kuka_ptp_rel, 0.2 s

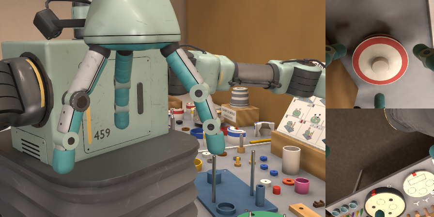R joints 118 42 -78 122 -102 130 130, 342 -170 370, 0 0 -100, 0 100 0, 142, tips 0 -82 147, 71 41 147, -71 41 147. L joints 79 66 -96 51 -109 88 -60, 468 638 36, 0 0 -100, 94 -33 0, 103, tips 0 59 147, 51 -30 146, -51 -30 147. Torso joints 381. Base. Camera 601 -397 473, -68 70 -21, 72 69 -2

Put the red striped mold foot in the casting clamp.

L: PTP_REL {A1 -1.07, A2 -0.39, A3 0.31, A4 -0.59, A5 0.56, A6 -0.96, A7 0.10}
L: GRIP(102.5)
